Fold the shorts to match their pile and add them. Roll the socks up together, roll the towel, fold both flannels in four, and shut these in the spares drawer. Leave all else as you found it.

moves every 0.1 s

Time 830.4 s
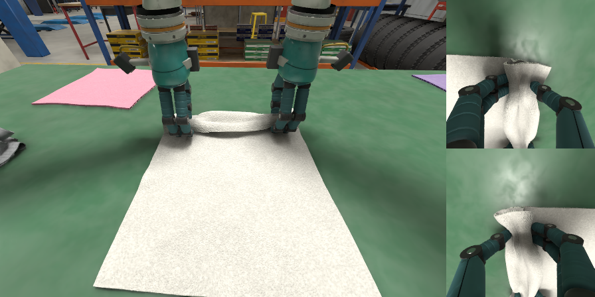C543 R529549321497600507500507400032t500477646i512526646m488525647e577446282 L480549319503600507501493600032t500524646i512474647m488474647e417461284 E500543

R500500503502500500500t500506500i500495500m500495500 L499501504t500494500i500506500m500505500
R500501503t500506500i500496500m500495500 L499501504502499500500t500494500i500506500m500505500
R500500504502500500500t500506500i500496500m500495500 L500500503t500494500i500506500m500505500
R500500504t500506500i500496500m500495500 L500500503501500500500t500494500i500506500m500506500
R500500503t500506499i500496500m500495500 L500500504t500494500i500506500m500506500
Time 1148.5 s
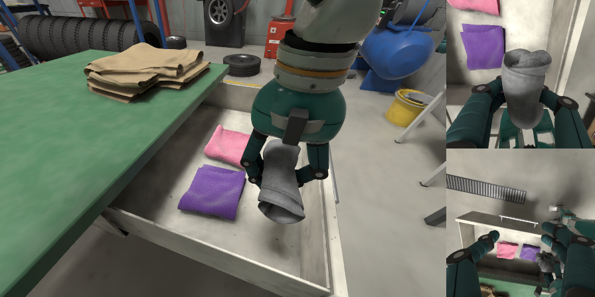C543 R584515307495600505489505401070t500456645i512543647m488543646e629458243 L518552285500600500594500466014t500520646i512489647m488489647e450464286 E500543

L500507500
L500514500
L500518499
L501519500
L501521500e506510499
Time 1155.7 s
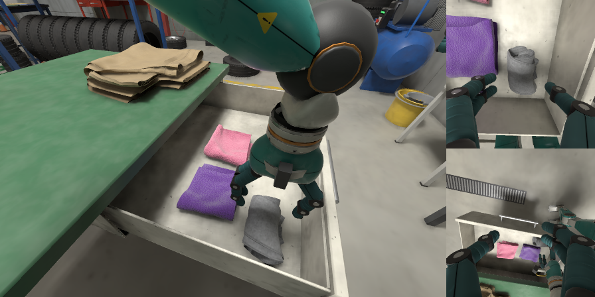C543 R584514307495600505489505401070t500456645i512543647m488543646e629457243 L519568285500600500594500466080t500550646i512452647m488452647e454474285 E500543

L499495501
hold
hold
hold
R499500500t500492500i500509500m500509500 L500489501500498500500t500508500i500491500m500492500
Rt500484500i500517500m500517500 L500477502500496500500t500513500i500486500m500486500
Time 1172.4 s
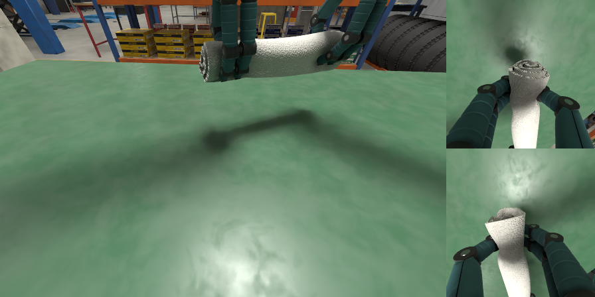C543 R550522331492600505534507406015t500469645i512502645m488500645e602468273 L503522314503600509467493594009t500522646i512496647m488496647e433442284 E500543

R516499496500494500500 L519499487500493500500
R516500497500495500500 L518499487500494499500
R514500497500495500500 L517499487500495499500
R514499497500495500500 L517500488500495500500
R513500497500495500500 L516500489500495500500
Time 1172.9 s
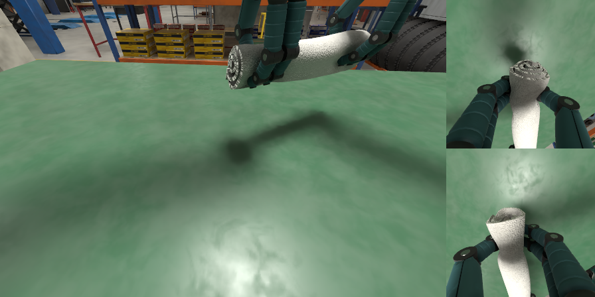C543 R558522329492600504543507410014t500469645i512502645m488500645e608467269 L513522307503600509457493590009t500522646i512496647m488496647e442441284 E500543

R513500497500495500500 L516500489500495500500
R512500497500495500500 L514500490500495500500
R510500498500496500500 L513500491500495500500
R508500498500497500500 L511500493499496500500
R505500499 L505500496
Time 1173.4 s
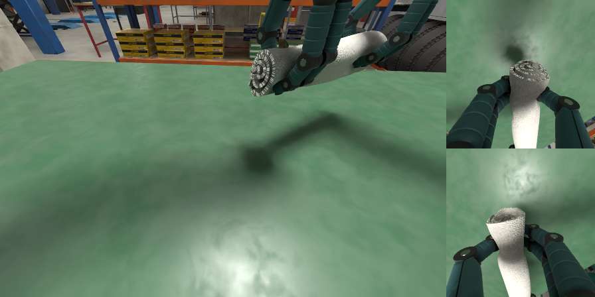C543 R563522327492600503549507413014t500470645i512502645m488500645e611467266 L520522303502600509451493587008t500522646i512496646m488496647e449441284 E500543

L501500499500499500500
hold
hold
B499500499
B493498495
R500499500 B483496489
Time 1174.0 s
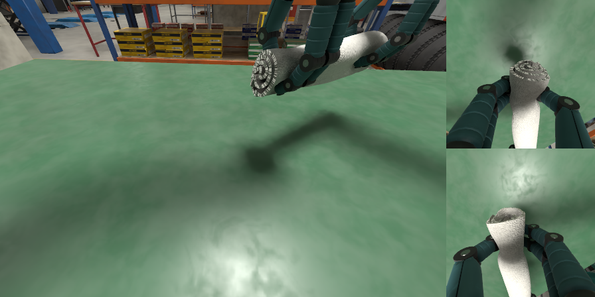C543 R563522327492600503549507413014t500470645i512502645m488500645e611467266 L520522302502600509450493587008t500522646i512496646m488496647e449441283 E500543

B472495482
B461493475
B453492469
B447491465
B441490462
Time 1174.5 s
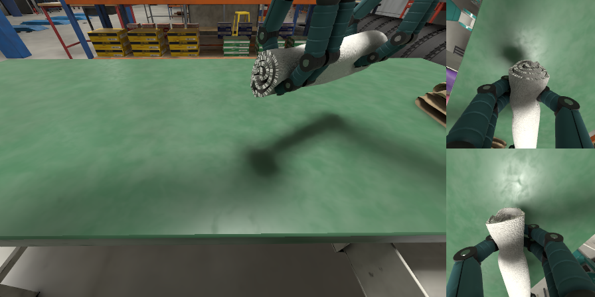C543 R563522327492600503550507413014t500469645i512501645m488500645e610467270 L520522302502600509450493586008t500522646i512496647m488496647e448441286 E500543

B438489460
B436489458
B436489458
R500500500500500500500 B439490460
B443491463
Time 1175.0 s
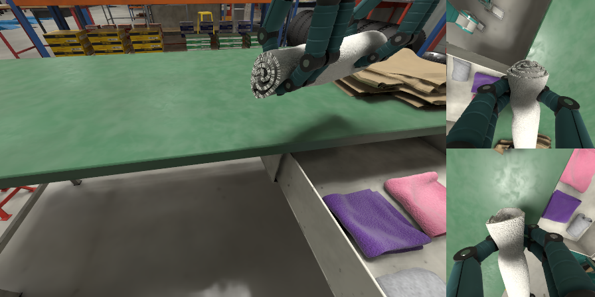C543 R563522327491600503550507414014t500470645i512501645m488500646e610467271 L520522302501600509450493586008t500522646i512496647m488496647e448441286 E500543

Rt500523493 B449491466
B455492471
B464493476
B474495483
R499501503 B484497489
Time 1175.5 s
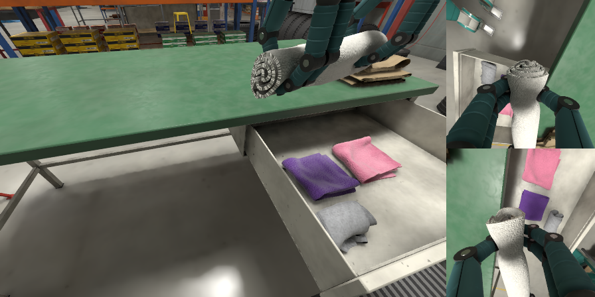C543 R563522327491600504550507414014t500470645i512501645m488500646e611467267 L520522303502600509450493586008t500521646i512496647m488496647e449441285 E500543

hold
B501497497
B502491494
B502485489
B503480485
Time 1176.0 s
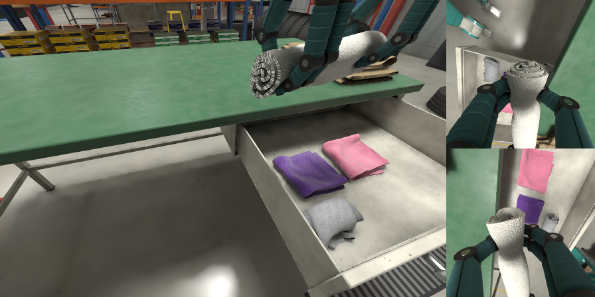C543 R563522327492600503550507414014t500470645i512501645m488500646e610467266 L520522303502600509450493586008t500521646i512496647m488496647e448441283 E500543

Ri500485492 B503475481
B503471478
B504468476
B505467475
B505465474
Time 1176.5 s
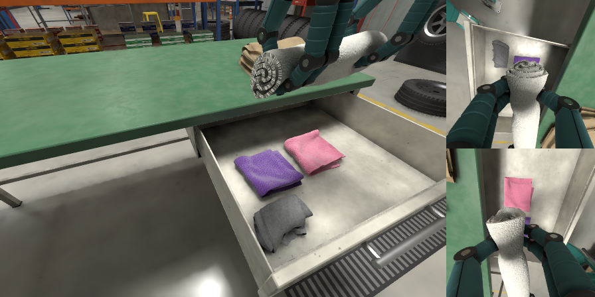C543 R563522327492600503550507414014t500470645i512501645m488500646e609467266 L520522303502600509450493586008t500521645i512496647m488496647e447441283 E500543

B505465473
B505466474
B505468475
B504470477
B504474480
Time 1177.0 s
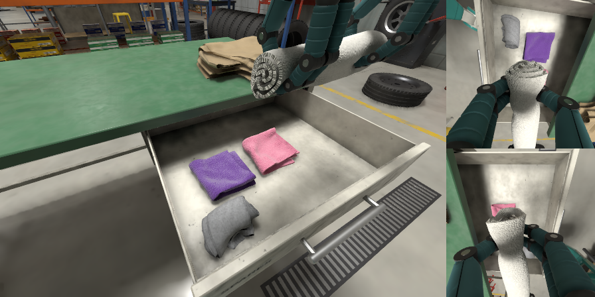C543 R563522327491600503551507414014t500470645i512501645m488500646e609467266 L520522303502600509450493586008t500521645i512496647m488496647e447441283 E500543

B503478484
B502483487
B502488491
B501494495
hold
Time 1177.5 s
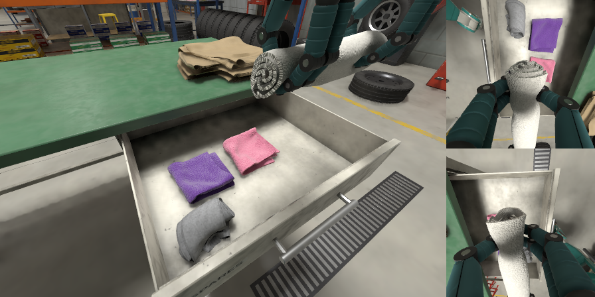C543 R563522327491600503551507414014t500470645i512501645m488500646e611467265 L520522303501600509450493586007t500521645i512496647m488496647e449441283 E500543

hold
hold
hold
hold
hold
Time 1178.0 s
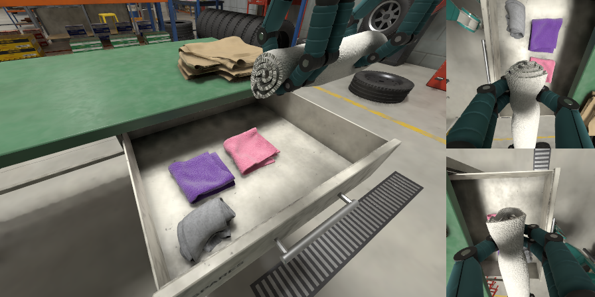C543 R563522327492600503551507414014t500470645i512501645m488500646e611467266 L520522303502600509450493586007t500521645i512496647m488496647e449441284 E500543

hold
R500500500500500500500 L500500500500500500500
L500500500
R500502500 L500502500
R500508499 L500508499
R500514499 L500514498
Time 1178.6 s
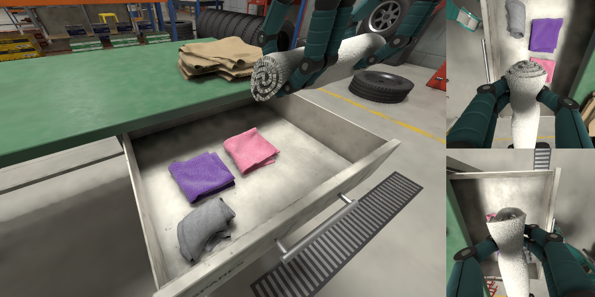C543 R563524327492600503551507414014t500470645i512501645m488500646e611468265 L520524303502600509449493586007t500521645i512496647m488496647e450442284 E500543

R501516499499501500500 L500517498499501499500
R501517499 L500517498
R501519498 L500519498
R501520498500501499500 L500520497
R501521498499501499500 L500521497499501500500
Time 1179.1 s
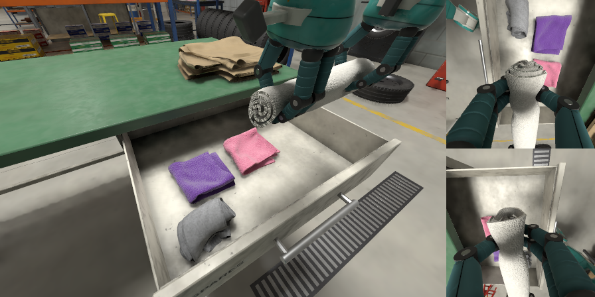C543 R563534326492600502551506414014t500470645i512501645m488500646e611472265 L520534301503600508450494586007t500521645i512496647m488496647e451448285 E500543

R501522498 L500522498
R501522498 L500523498499500499500
R501523498499502500500 L500523498499500499500
R501524498499502499500 L500524498499501499500
R501524498499501499500 L500525497498501499500
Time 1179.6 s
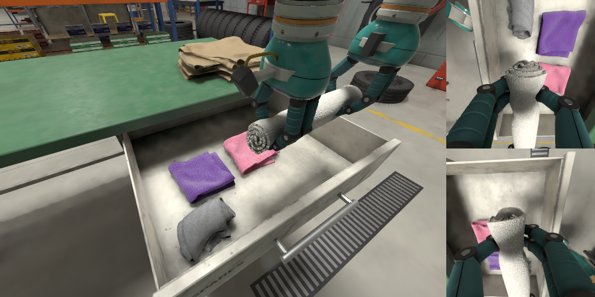C543 R564546325493600500550503414014t500470645i512501645m488501646e610478265 L521546300504600506450497587007t500521645i512496647m488496647e452456286 E500543

R501524497498501499500 L500525497
R501524497 L500525497499500499500
R501524497499501499500 L500525497498500499500
R501525498498501499500 L501525497498501499500
R501524498498501499500t500523493m500482491 L501525497498501499500
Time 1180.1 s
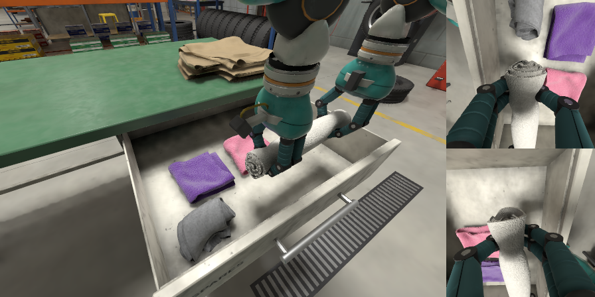C543 R564560323495600497550500413014t500470645i512501645m488501646e607485266 L521560299505600503450500587007t500520645i512495647m488496647e454466285 E500543

R501524498498501499500 L500524498498500499500
R501524498498501499500i500484492 L500524498498500498500
R501523499499501499500m500482490 L500523499498501498500
R501523499498501498500 L500523499498501499500
R501522499498500498500 L501523499498500499500
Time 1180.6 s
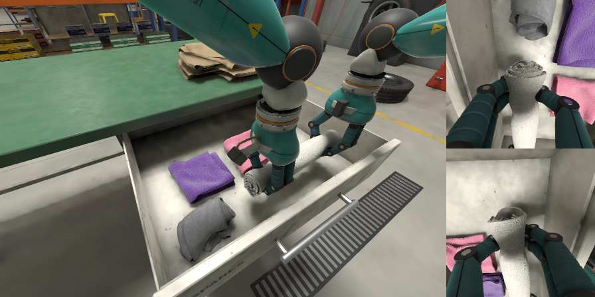C543 R565573322497600492549495413014t500470645i512502646m488501647e602492267 L521573298507600499451505587007t500520645i512495647m488496647e455477284 E500543

R500520500498500498500 L500522499497500498500
R500519500498501499500 L500520499497500498500
R500519500498501499500 L500519500498500498500
R501518500498501498500i500483491 L500518500498500499500
R500517500498501498500 L499517499498501499500
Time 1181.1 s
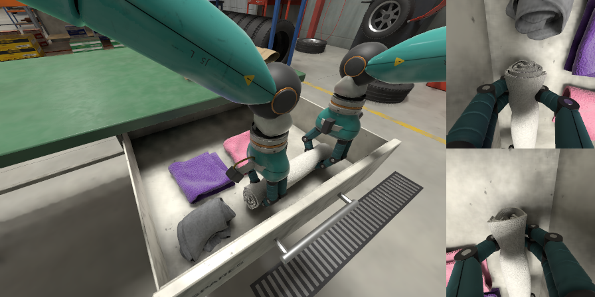C543 R565584322500599488549490414014t500471645i512502646m488501647e596497268 L522585298510599494451510586007t500520645i512495647m488496647e456486281 E500543

R500514500m500481490 L500514499498501499500
L499508500
hold
R501502500499500500500
hold
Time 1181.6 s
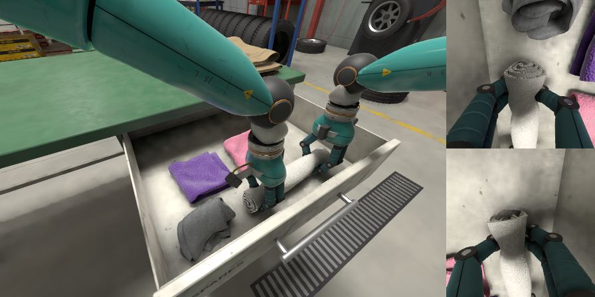C543 R565588322500599487550488414014t500471645i512502646m488501647e593499269 L522588298511599493451512587007t500520645i512495647m488496647e457490280 E500543

hold
Rt500522493i500485492m500483491 Lt500478491i500517491m500517491
Rt500510498i500503499m500502498 Lt500493497i500500498m500499498
Rt500491501i500531502m500526502 Lt500516501i500472501m500478501
Rt500480501i500545500m500539501 L500501500t500529501i500465501m500464501
Rt500477500i500542498m500545498 L500501500t500532500i500459498m500458498
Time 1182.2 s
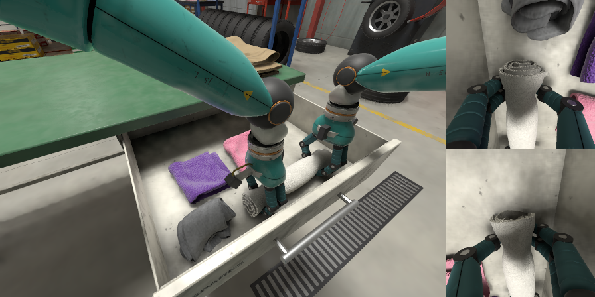C543 R565588322501599487549488414041t500464646i512524648m488520649e593499269 L521589297511599492451512587037t500531646i512476648m488479649e457490280 E500543

Rt500482500i500527498 Li500474498
Ri500511499m500516498 Lt500513499m500484498
Rt500499500i500503500m500504499 Lt500504499i500496499m500496499
Rt500502500 Lt500499501m500498500
R499500500i500499500m500499500 L500500500t500497501
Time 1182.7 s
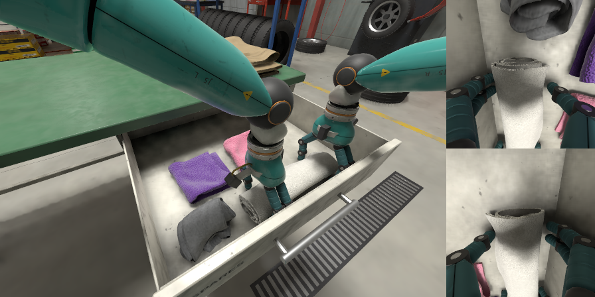C543 R565588322501599487549488414084t500449645i512550647m488550646e593499269 L521589298511599493451512587084t500553645i512452646m488452647e457490280 E500543

R499500501 L500500501i500498500m500498500
R499501502 Lt500497500m500498500
R499501502 L499501502t500497500i500499500m500499500
R499501502501500500500 L499501502501500500500
L499501502t500498500
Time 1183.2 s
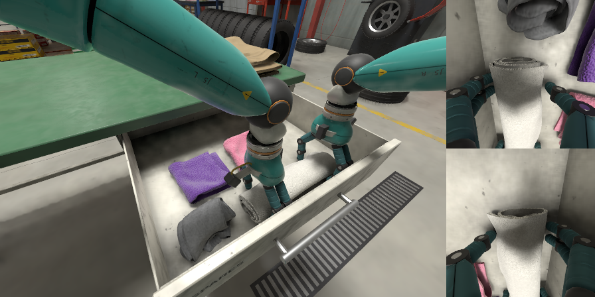C543 R564588323501599487549489414082t500450645i512549647m488549646e592499269 L521589298511599494451511587082t500550646i512450646m488451647e456490280 E500543

R499501501501500501500 L499501502501500501500
R499501502502500501500 L499501502501500501500i500501500
R499500502 L499501502501500500500
R499500501501500501500 L499500502502500500500t500501500
R499500502501500501500 L498500502502500501500
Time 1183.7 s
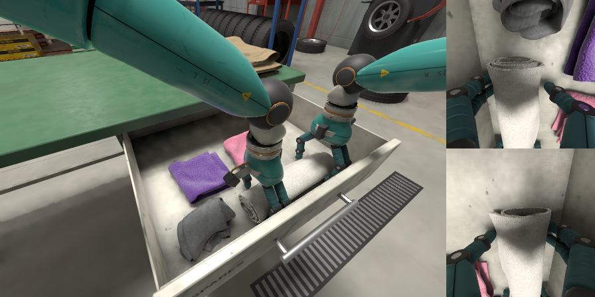C543 R564588324499599490549492413082t500450645i512549647m488549646e593499269 L520589300509599496451508587081t500549645i512451646m488451647e457489280 E500543

R499500502501500501500
R499500502502500501500 L500500501501500501500t500501500
R499500501 L500500502
R499500501501500501500 L499500502501500501500
R499500502501500501500 L499500501501500501500
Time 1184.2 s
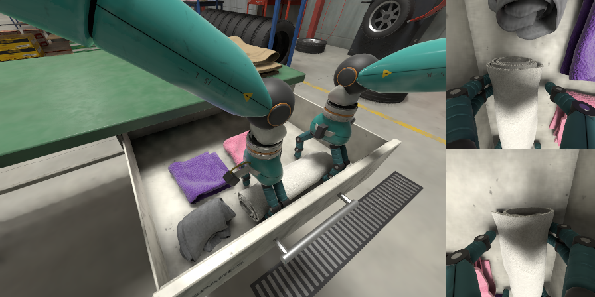C543 R563588325497600492549495413082t500450645i512549647m488549646e593500268 L520589301508600498451505587081t500550645i512451646m488451647e457489280 E500543

R500500502501500501500 L499500501502500501500
R499500501502500501500
L500500501501500500500
R500501500501500500500 L500500501501500501500
R500501500501500501500 L500500500502500501500
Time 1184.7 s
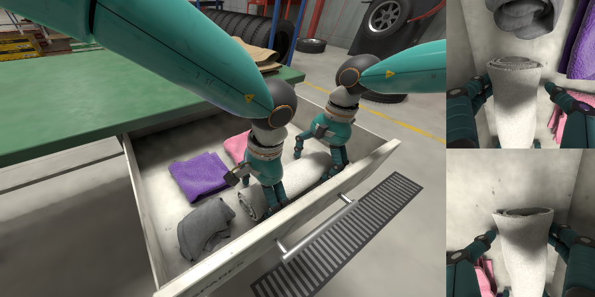C543 R563588326496600495549498413082t500450645i512549647m488549646e594500268 L520589301506600501451502587081t500550645i512451646m488451647e458488280 E500543

R500500500502500501500
L500501500501500501500
R500500499501500501500 L500501500501500501500
L500500500
hold
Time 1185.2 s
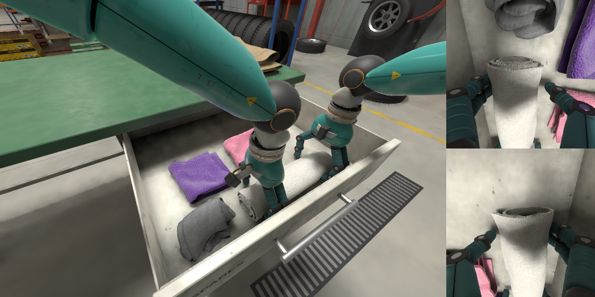C543 R563588325495600497550500413082t500450645i512549647m488549646e596500267 L520589301505600503451500587081t500550645i512451646m488451647e459487280 E500543

hold
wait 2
R501496498 L501496498
R502492497 L502491496
R503488498 L502487497
R501485499 L501486499
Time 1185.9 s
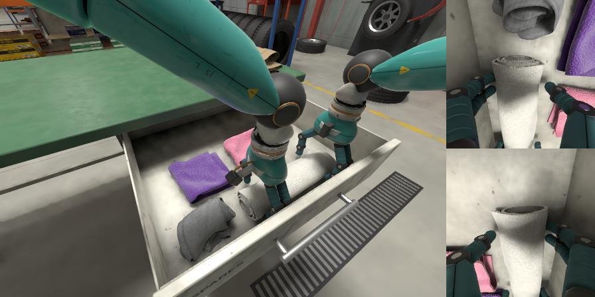C543 R564585324495600497550500413082t500450645i512549647m488549646e599498266 L520585300505600503451500587081t500550645i512451646m488451647e458485281 E500543

R500483500 L500484500
R500483500 L500482500
R500482500 L500481500e498483504
R500481500 L500482500
R500481501 L499482501
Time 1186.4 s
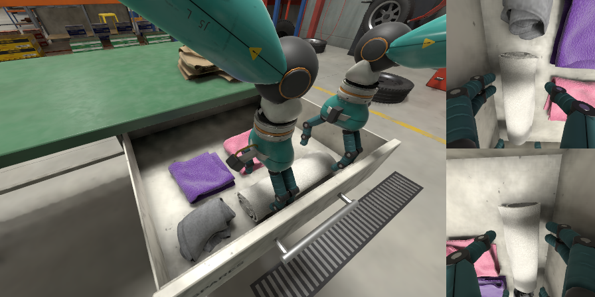C543 R564575324495600497549500413082t500450645i512549647m488549646e603493266 L520576300505600503451500587081t500550645i512451646m488451647e456477284 E500543

R499482501 L499481501
R500481501 L499481501
R500481501 L499481502
R499482501 L500482501
R499482502 L500482501
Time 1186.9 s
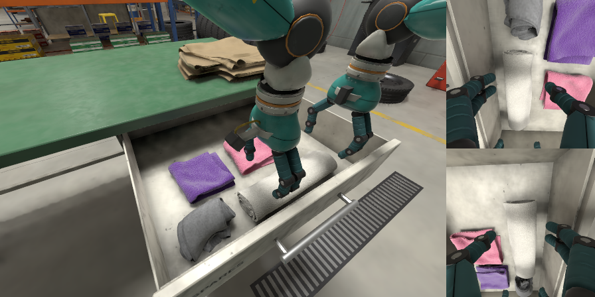C543 R563565325495600497549500413082t500450645i512549647m488549646e605487266 L520565301505600503451500587081t500550645i512451646m488451647e454469285 E500543

R499483502 L499484502
R499485502 L499485502
R499487501 L499486502
R499488501 L499488501
R500492501 L499493500
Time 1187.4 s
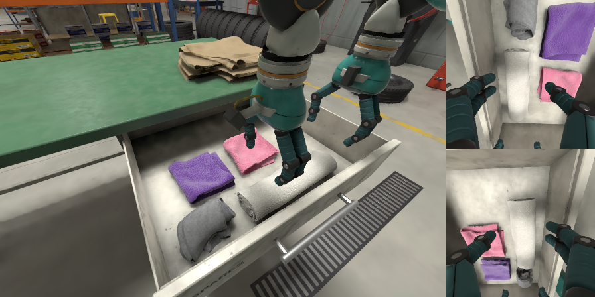C543 R563557326495600497550500413082t500450645i512549647m488549646e606483267 L519557301505600503451500587081t500550645i512451646m488451647e452464286 E500543

hold
hold
R501494495502500502500t500503500i500496500m500495500 L496491499
R502486489504500504500t500504500i500495500m500494500 L492482497
R503483486506500505500i500495500 L490478496
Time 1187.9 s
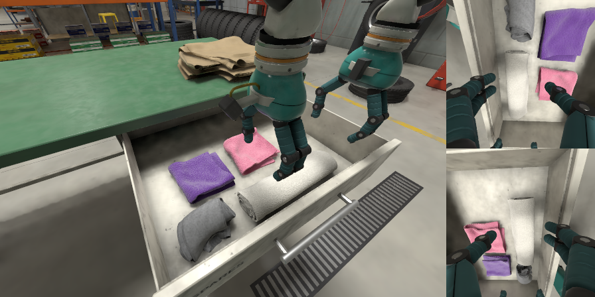C543 R563553324492600501550505413078t500452645i512547647m488546646e610481264 L517552301505600503451500587081t500550645i512451646m488451647e449460286 E500543

R503484484506500505500t500503500i500495500m500495500 L488478495
R503486484506500506500t500502500i500495500m500495500 L485479495
R503489483506500506500t500502500i500495500m500495500 L484480495
R503494480506500507500t500503500i500495500m500495500 L482483494500501500500
R502499477507500507500t500505500i500495500m500495500 L480484493501503500500
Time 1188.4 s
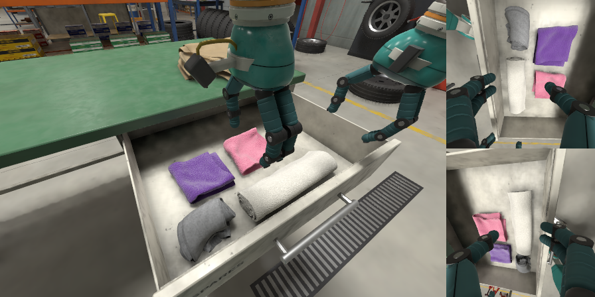C543 R564546314481597513548521415067t500455645i512540647m488539646e623477251 L509541298506600503452500588081t500550645i512451646m488451647e439451286 E500543

R502501475507499507500t500505500i500495500m500495500 L477485493501505501500
R501502473507499507500t500505500i500495500m500495500 L474486494501506501500
R501503471507499508500t500505500i500495500m500495500 L471487494500506501500e474484494
R500504469507499508500t500505500i500495500m500495500 L469488493500506501500
R500505469507499508500t500505500i500495500m500495500 L467489493501506501500
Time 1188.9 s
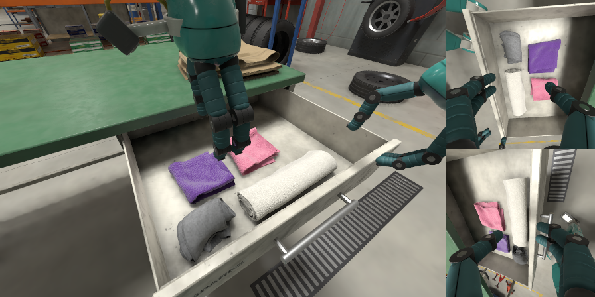C543 R564547299468591526546539420053t500462645i512533647m488533646e633473234 L494533294505600504461498592081t500550645i512451646m488451647e425442283 E500543

R499506469508499508500t500505500i500495500m500495500 L466489494501506501500
R498507470508499507500t500505500i500495500m500495500 L465490494501507501500
R497507470507499507500t500505500i500495500m500495500 L465491495501507500500
R497507473507499508500t500505500i500495500m500495500 L466492495500506500500
R497508476508499508500t500505500i500495500m500495500 L466493495500506501500e470492482
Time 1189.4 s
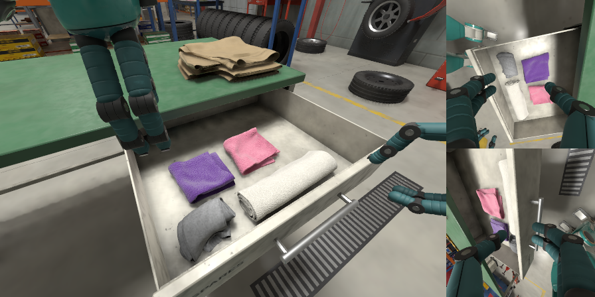C543 R563551283456581538541556428039t500470646i512526647m488526646e638468219 L475528291506600506473496596081t500550645i512451646m488451647e405438275 E500543

R496511478508498507500t500505500i500495500m500495500 L466493496501507501500e470491480
R494513479507498507500t500505500i500495500m500495500 L466492496502508500500
R494516480507498507500t500505500i500495500m500496500 L466493497501508500500
R495518482508499506500t500505500i500495500m500496500 L466493498501507500500
R495520483507499506500t500505500i500495500m500496500 L468494498501507500500
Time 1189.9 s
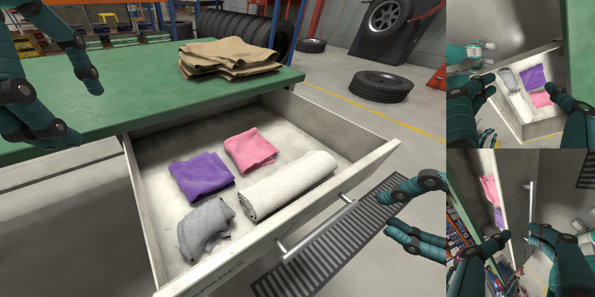C543 R559558272444568547535571439025t500477645i512519647m488519646e639477205 L456524289507599508487493599081t500550645i512451646m488451647e388435262 E500543

R496522485507499506500t500505500i500495500m500496500e495532470 L470495498502507500500
R496523488507499505500t500505500i500495500m500496500e493531474 L471496498502507500500
R495522491506499505500t500505500i500495500m500496500e492528481 L474497498501506500500
R494522494505499504500t500505500i500495500m500495500 L477499498500505500500
R494522497505499503500t500505500i500495500m500495500 L480500498500503500500
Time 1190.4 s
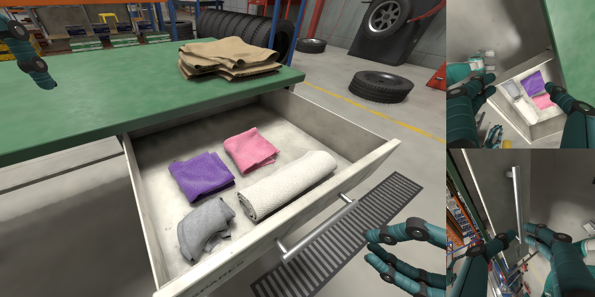C543 R556570266437556553529581449012t500484645i512512647m488514646e636493193 L441522288508599509499491600081t500550645i512451646m488451647e376436249 E500543

R494521500504500503500t500505500i500495500m500495500 L483499498
R494520501503500502500t500505500i500495500m500495500 L486500498
R496512501t500505500i500495500m500495500e495511503 L491500499500500501500
R499504501t500505500i500496500m500495500e499502504
Rt500505500m500496500e500500502
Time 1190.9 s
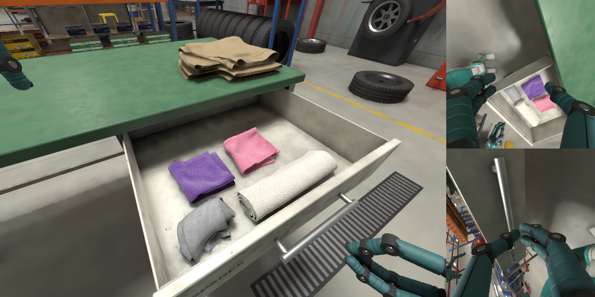C543 R554578266435552555527584453000t500491645i512506647m488507647e632501193 L434522288508599510500490600081t500550645i512451646m488451647e372436243 E500543

R500500499500500500500t500505498i500495498m500496498 L501501500500500500500
Rt500513493i500489495m500490495
Rt500519489i500484492m500484492
R499500502t500516491i500486493m500487494
R498500505t500509495i500492496m500493497
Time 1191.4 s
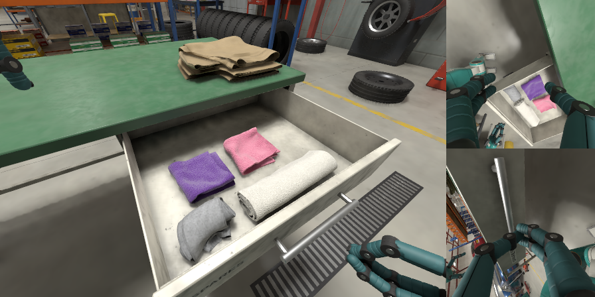C543 R554578266435552555527584453000t500497644i512501645m488502645e632501193 L435522288508599510500490599081t500550645i512451646m488451647e372436243 E500543

R496499508t500502499i500498499m500499500
R494499510t500499500i500501500m500501500
R494500510m500501500
R495500509
R495500509
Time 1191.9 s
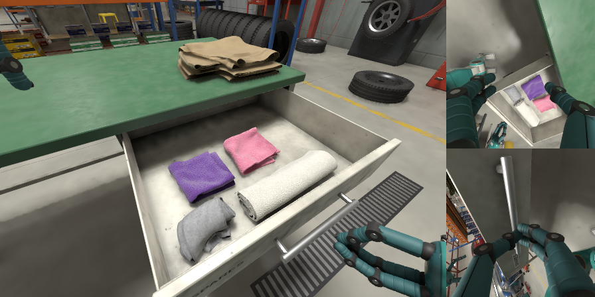C543 R551578271435552556527584453000t500495644i512503646m488504646e631503197 L435522288508599510500490600081t500550645i512451646m488451647e372436243 E500543

R495500509
R494500510
R494500510
R492499513t500502500i500496499m500498500
R491500516t500503499i500495498m500497499
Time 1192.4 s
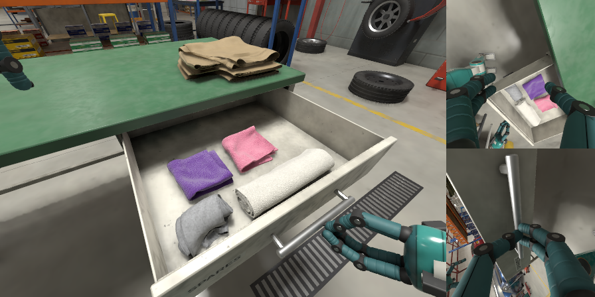C543 R548578277435552556527584453000t500496644i512505647m488504646e630506201 L435522288508599510500490599081t500550645i512451646m488451647e372436243 E500543

R490500518t500504499i500493498
R489500520m500496498
R487500521t500505498i500492497m500495498e491512514
R486500523t500506497e489513515
R486500524e489511518
